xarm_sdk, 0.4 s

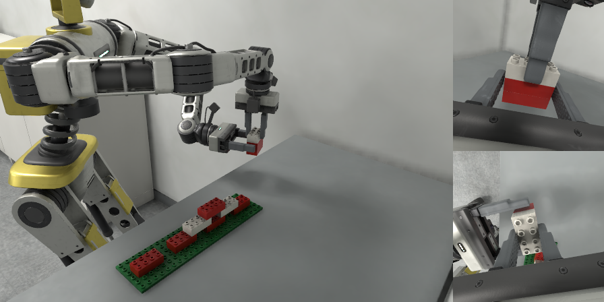R 504 25 155, 0 0 -100, 94 -35 0, 30. L 503 26 125, 94 -35 0, -35 -94 0, 71. Base. Camera 410 -898 570, 1 89 -46, 100 -1 1
right.set_servo_cartesian([503.9, 24.8, 154.7, 179.9, -0.3, 69.6])
right.set_gripper_position(235)
left.set_servo_cartesian([503.0, 25.7, 125.0, -127.3, -89.7, -72.9])
left.set_gripper_position(551)
base.move(0.0, 0.0, 0.0)

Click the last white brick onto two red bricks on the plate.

right.set_servo_cartesian([504.0, 24.6, 158.2, 179.9, -0.3, 69.6])
right.set_gripper_position(158)
left.set_servo_cartesian([503.1, 25.6, 125.2, -122.1, -89.7, -78.2])
left.set_gripper_position(411)
base.move(0.2, -0.1, 0.0)
